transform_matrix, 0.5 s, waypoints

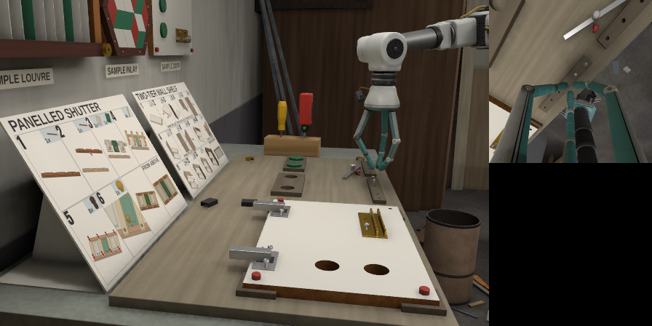R 230 -509 81, 0 1 -100, -96 28 0, 12, tips 0 -12 200, 11 6 200, -11 6 200. Base. Camera 890 503 360, -28 -93 -23, -96 29 1
matrix: -0.277 -0.961 0.003 0.230 -0.961 0.277 0.007 -0.509 -0.008 -0.001 -1.000 0.081; gripper: 0.012; thumb: 0.000 -0.012 0.200; index: 0.011 0.006 0.200; middle: -0.011 0.006 0.200
base: 0.000 0.000 0.000

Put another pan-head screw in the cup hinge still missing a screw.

matrix: -0.269 -0.963 0.004 0.220 -0.963 0.269 0.004 -0.524 -0.005 -0.002 -1.000 0.058; gripper: 0.011; thumb: 0.000 -0.012 0.199; middle: -0.010 0.007 0.200
